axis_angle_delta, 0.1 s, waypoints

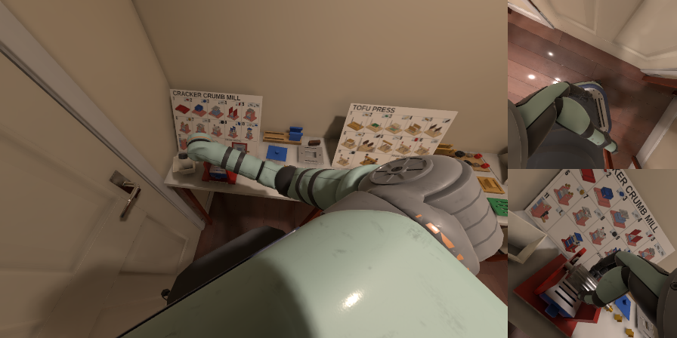R 506 -95 985, -3 -1 -100, 82 -56 -2, 29, tips 13 18 104, 17 60 105, 3 60 106. L 161 205 618, 53 -68 -51, 27 -43 86, 81, tips 13 10 103, 18 -89 104, 3 -90 105. Base. Head -29 57. Camera 54 -32 1562, 47 -26 -84, -48 -88 0

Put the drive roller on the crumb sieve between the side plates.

right position: 0.0 0.0 -0.3; rotation: 0.24 -0.71 -0.66 0.8; gripper: 1.4; thumb: 0.3 3.4 -1.4; index: 0.0 -2.2 -0.7; middle: 0.0 -1.3 -0.5
left position: 0.0 0.0 0.0; rotation: 0.28 0.95 0.10 0.2; thumb: 0.0 0.0 0.0
base: 0.0 0.0 0.0
head: 0.1 -0.3
